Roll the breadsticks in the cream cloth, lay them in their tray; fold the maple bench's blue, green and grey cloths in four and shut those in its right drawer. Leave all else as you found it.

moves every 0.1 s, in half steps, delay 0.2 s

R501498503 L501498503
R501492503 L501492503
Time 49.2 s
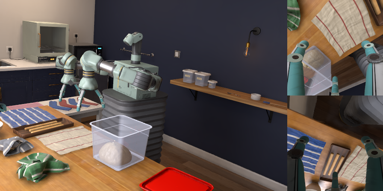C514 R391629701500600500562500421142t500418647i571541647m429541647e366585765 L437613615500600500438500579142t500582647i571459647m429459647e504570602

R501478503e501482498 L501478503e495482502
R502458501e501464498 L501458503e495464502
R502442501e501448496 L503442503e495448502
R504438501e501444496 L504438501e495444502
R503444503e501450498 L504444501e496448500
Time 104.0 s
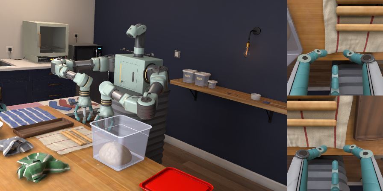C514 R422653670500600500474500597049t500468646i528516647m472516647e372584717 L459654633500600500403500526049t500533647i528484647m472484647e513601589

Le489424489
Le485418494
Le487416495
Le481416499
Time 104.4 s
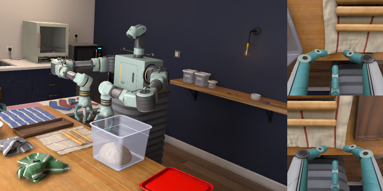C514 R422653670500600500474500597049t500468646i528516647m472516647e372584717 L459654633500600500403500526049t500533647i528484647m472484647e511589587

Le484422502
hold
hold
hold
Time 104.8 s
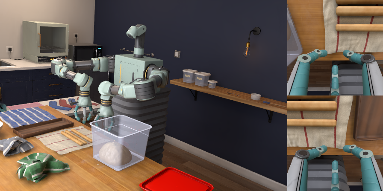C514 R422654670500600500474500597049t500468646i528516647m472516647e372584717 L459654633500600500403500526049t500533647i528484647m472484647e508576587

hold
hold
R501500503 L502500501
R501504503 L502504501
R501510503 L501510503
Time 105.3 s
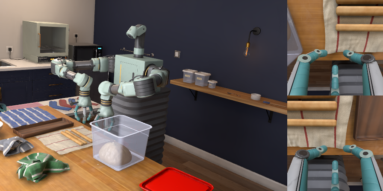C514 R422653670500600500474500597049t500468646i528516647m472516647e372584717 L459654633500600500403500526049t500533647i528484647m472484647e508575587

R499514502 L501512503
R499516502 L501516503
R501518503 L499518502
R501518503 L501520503
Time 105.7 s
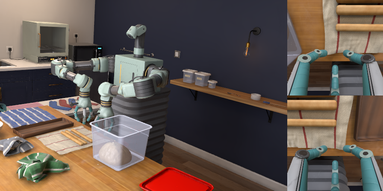C514 R422656670500600500474500597049t500468646i528516647m472516647e372585717 L459656633500600500403500526049t500533647i528484647m472484647e508577587

R502520501499500502500 L501520503
R500522500 L501520503
R501522503 L499520502
R501520503 L499520502
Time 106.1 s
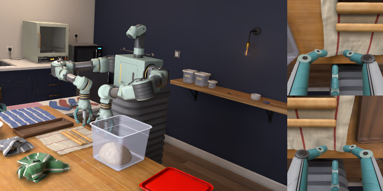C514 R422659670500600500474500597049t500468646i528517647m472516647e372588717 L459659633500600500403500526049t500533647i528484647m472484647e507579587

R501518503 L499520502
R499518502 L501518503
R501516503 L501516503
R501512503 L501512503
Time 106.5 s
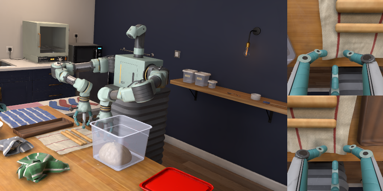C514 R422663670500600500474500597049t500468646i528517647m472516647e372590717 L458663633500600500403500526049t500533647i528484647m472484647e507582588

R502510501 L501510503
hold
hold
hold
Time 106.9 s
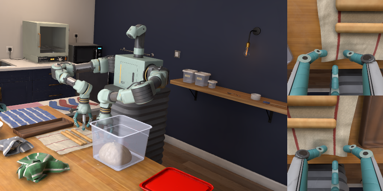C514 R422665670500600500474500597049t500468646i528517647m472516647e372591717 L458665633500600500403500526049t500533647i528484647m472484647e507583588

R501500503 L501502503
R501502503i500499500 L501504503
R501504503
L501506503i501500500
hold
R500504500
Li501500501
hold
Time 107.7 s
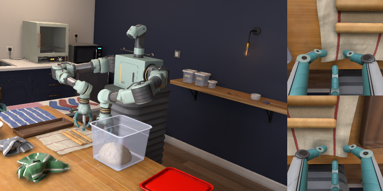C514 R422665670499600500474500597049t500468646i528516646m472516647e373591717 L458665634500600500403500526049t500532646i528484646m472484646e506583588

hold
Rt500502499i498498499m503498499 L499506502t500498500i499501500m502501500
R501504498t500506499i492495498m508495498 Lt500494498i493504498m507504498
Rt500510497i487493496m514492495 L497506501t500490497i488507496m513508496
R503502497t500510497i488493496m513493495 L497504501t500489497i487507496m513508496
R503502499t500510498i491495497m509495497 L499502502i491505497
R503500499t500505500i497498500m502499500 L499500502t500492498i494504498m506504498
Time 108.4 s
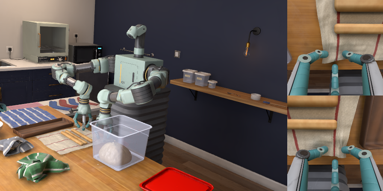C514 R422665669500600500474500597030t500474645i519511644m481511643e373592717 L457665634499600500403499526032t500527645i520488643m481489644e506584588

R503498499t500496503i506504505m493504505 L499500502t500493499i495503499m505503499
R503498499t500496502i505503504m495503504
R503498497t500500501i498499500m502499500 L497498501t500495500i496502500m504502500
R501500496t500506498i492495496m510494496 L497498501t500495499i496502499m504502499
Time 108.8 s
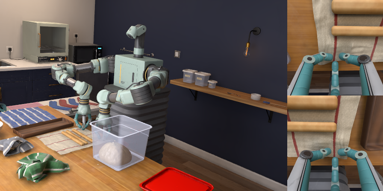C514 R422666669500600500474500597024t500479644i516510644m483510644e373592717 L457666634499600500403499526014t500518643i512493641m489494642e505584588

R501500496t500508497i490494495m511493495 L497498503t500495499i496502499
R501500496t500507498 L497498503t500506504i508495506m492495505
R501498496t500504499i495497498m505497498 L497498503t500505503i506497504m495497504
R503498497t500495504i507504506m493504506 L497498503t500505504i505497505m495497505
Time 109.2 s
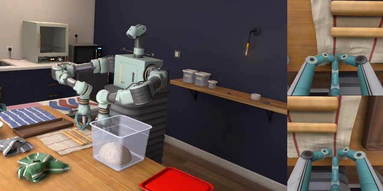C514 R422666668500600500474500597007t500485643i509505641m491505641e373592716 L456666634500600500403500526005t500512642i508495641m492495641e505584588

R503496497t500496504i507504506m493504506 L497500503t500503502i501499501m498499501
R501498496t500498504i504503505m496503505 L495500502t500498500i496503499m504503499
R501500496t500501502 L495502502t500493497i490507495m509506495
R501500496t500499500i499499500m501499500 L495500502t500493497i490507495m510506495
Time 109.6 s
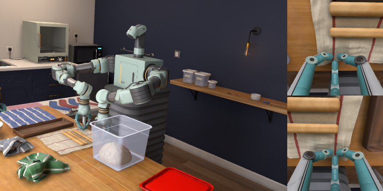C514 R422665667500600500474500597012t500485645i512507645m489506645e374592715 L456665634500600500403500526013t500515645i512492645m488493645e504584589

R501502496t500504498i493495496m507495496 L495500502t500494498i492505496
R502502494t500508496i488492493m512492493 Lm506503497
Rt500508497i489493494m511493494 L497498503
R503498497i492496496m508496496 L497498503t500502503i502498504m497498504
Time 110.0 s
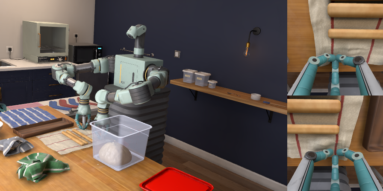C514 R422665666500600500474500597003t500488644i508505644m493504644e374592714 L455666634500600500403500526000t500509643i506497642m494497642e504584589

R503498497 L497498503
R501498496t500499503i501502504m499502504 L497498503t500501503i501499503m499499503
Lt500499502i499501502m501500502
Rt500500502i499500502m501500502 Lt500498501i498501501
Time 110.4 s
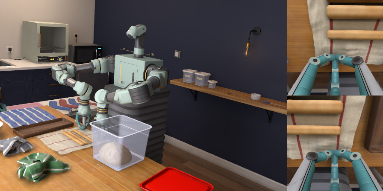C514 R423666666500600500474500597000t500491644i506503643m494502643e374592714 L454665634500600500403500526001t500509645i507496645m493496645e503584589

Rt500503501i497499501m503499501 Lt500497501i497502501m502502501
Rt500504500i496498500m504498500 Lt500496500i496503500m503502500
Rt500505500 Lt500495500i495503500m504503500
Rt500506499i494497499m505497499 Lt500494499i494504499m505503499
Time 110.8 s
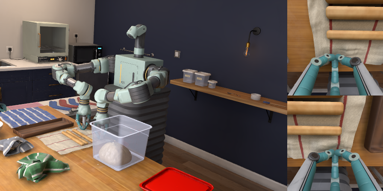C514 R423665665500600500474500597000t500491647i506504647m494503647e374591714 L454665634500600500403500526000t500508647i506496647m493496647e503584589

Rt500507499m506497499 Lt500493499m506504499
Rt500508499 Lt500495498i495504497m504503498
Rt500508496i492495495m508495495 Lt500491495i489507493m510507494
Rt500513493i485491491m514491491 Lt500486492i484510489m516510490
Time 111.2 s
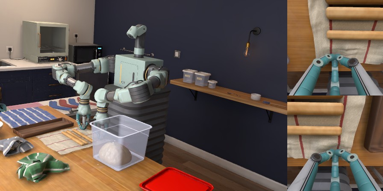C514 R423664665500600500474500597000t500493649i506504649m495504649e374591714 L454664634499600500403500526000t500506649i505496649m494496649e503583589

R500506504t500516490i480488487m519488487 L502506501t500485492i482512488m518510489
R501500503t500515492i481489488 L502502501
R501494503 L502496501
R501486503 L502486501
R501478503m519489488 L502480501
R501474503 L503474503500500500500
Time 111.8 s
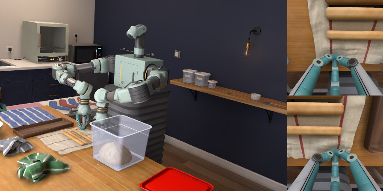C514 R423664665500600500474500597000t500494648i506503649m495503648e374591713 L454664634500600500403500526000t500506648i505496649m494496648e503583589

R503476503 L503476503
hold
R501490503t500502498i498499498m502498498
Lt500498498i498502498m503502498
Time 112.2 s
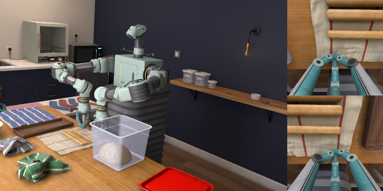C514 R423661665500600500474500597000t500494648i506503649m495503649e374589713 L454661634500600500403500526000t500506648i505496649m494496648e503581589

hold
Rt500505498i494497497m505497497 Li498502498
Rm505497497 Lt500496498i496503497m505503497
Rt500505498 Lt500495498i495504497m506503497
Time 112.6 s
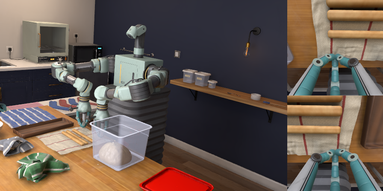C514 R423660665500600500474500597000t500493648i507504648m494504648e374588714 L454661634500600500403500526000t500507648i506496648m493496648e503581589

Ri495497497 Li494504497
Rt500504498m504497497 Li495503497m505503497
R504498501t500501498i498499498m501499498 L504496501t500499498i498502498m502501498
R506498502t500497498i502501498m498501498 Lt500503498i502499498m498499498
R507500503t500494499i505503499m495502499 L504496500t500506499i505498499m495497499
R507500505t500496499i504502499m496502499 L504496500t500504499i504498499m497498499
R507500505t500494500i505503500m494503500 L505496498t500506500i506497500m495497500
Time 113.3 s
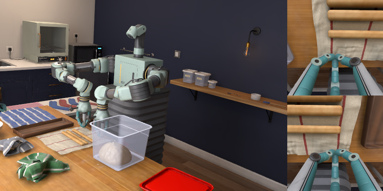C514 R423660665500600500474500597003t500490647i508505647m492505647e374588713 L454660634500600500403500526003t500510647i508495647m492495647e503580589

Rt500494500i505503500m494503500 Lt500506500i506497500m495497500
R507498505i505503500m495503500 L504496500t500506500i505497500m495497500
R507498503t500494500i506503500m495503500 L504496500t500506500i505497500m494497500
R507498503 L504496500i504498500
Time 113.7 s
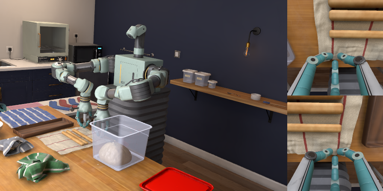C514 R424661666500600500474500597017t500483647i514508647m485508646e374589713 L455660633500600500403500526017t500517646i514492647m486492647e504580588

R507500503t500495500i505503500m495503500 L504496500t500505500i505497500m495497500
L504496500
R507500505t500495500i505503500m495503500 L504496500t500505500i505497500m495497500
Ri503502500 L504496500
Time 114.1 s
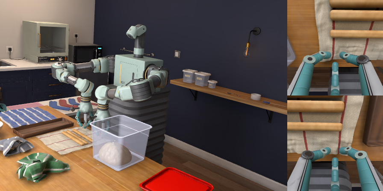C514 R425661666500600500474500597029t500477647i520511647m480511646e374589713 L455660633500600500403500526029t500523646i520489647m481489646e505580588

R507498505t500495500i504503500m495503500 L504496500t500505500i505497500m495497500
R507498505i503502500m497502500 L504496500e503490497
R507500503t500495500i505503500m496503500 L504496500t500505500i504497500m496497500e503494499
R507500503m497502500 L504496500i503498500m497498500e500494500
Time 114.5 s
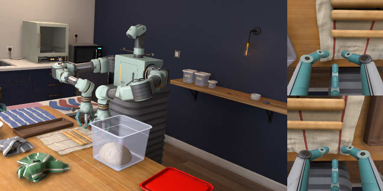C514 R426661666500600500474500597040t500472647i524514647m476514646e374589712 L456660633500600500403500526041t500528646i525486647m475486646e505580588

R507500503t500495500i505502500m495503500 L504496500t500505500i504498500m496497500
R507498505 L504496500
R507498505t500495500i504502500m495502500 L504496500t500505500i505498500m495497500
R507498505i503502500 L504496500
